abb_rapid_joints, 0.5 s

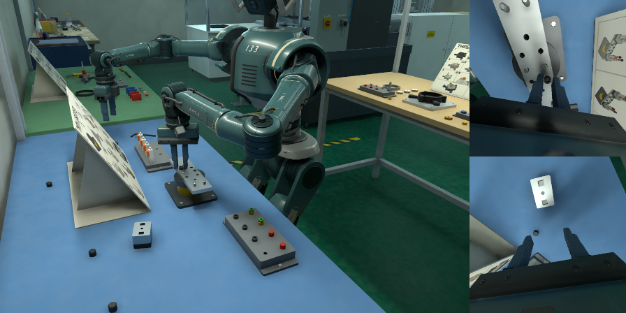R joints 86 54 -89 83 -92 88 -121, 523 -338 107, 1 1 -100, -50 -87 -1, 58. L joints 68 42 -73 116 77 -99 136, 392 147 84, -1 0 -100, 91 -42 -1, 17. Torso joints 423. Base. Camera 660 1094 556, -38 -82 -42, -91 42 1
T_ROB_R: MoveAbsJ [86.4,53.7,-88.7,82.6,-91.7,87.6,-121.1], vmax, fine, tool0;
T_ROB_R: g_MoveTo 58.5;
T_ROB_L: MoveAbsJ [68.2,41.9,-73.3,116.2,76.8,-98.6,135.8], vmax, fine, tool0;
T_ROB_L: g_MoveTo 16.6;
Set_torso [422.6];
Set_base [0.0,0.0,0.0];

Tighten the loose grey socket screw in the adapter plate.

T_ROB_L: MoveAbsJ [68.2,41.9,-73.3,116.1,76.8,-98.6,135.3], vmax, fine, tool0;
T_ROB_L: g_MoveTo 0.0;
Set_base [-0.1,0.1,0.0];
